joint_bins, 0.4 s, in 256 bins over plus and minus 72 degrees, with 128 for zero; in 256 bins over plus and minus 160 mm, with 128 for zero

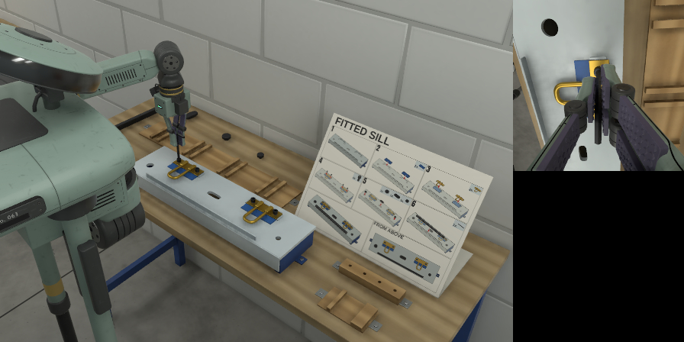R joints -97 107 69 116 65 101 -119, 551 225 142, 0 0 -100, 100 8 0, 5. Torso joints 618. Base. Camera -156 -898 976, 54 60 -59, 75 -67 1

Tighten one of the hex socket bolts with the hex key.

130 126 127 128 129 129 210 0 128 128 128 128
